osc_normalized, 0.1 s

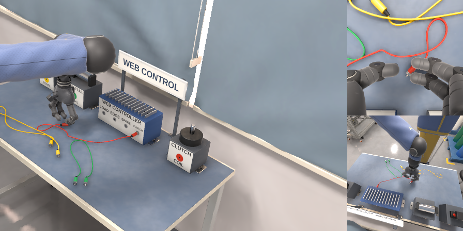R 726 -83 868, 0 -1 -100, -5 100 -1, 19, tips 0 -22 158, 15 20 160, -15 20 160. Camera -152 -1418 1925, 66 54 -52, 69 -71 13

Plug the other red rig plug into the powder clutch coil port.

[0.008, 0.017, 0.002, 0.001, 0.001, -0.110, 0.75, 0.000, 0.000, 0.000, 0.000, 0.000, 0.000, 0.000, 0.000, 0.000]
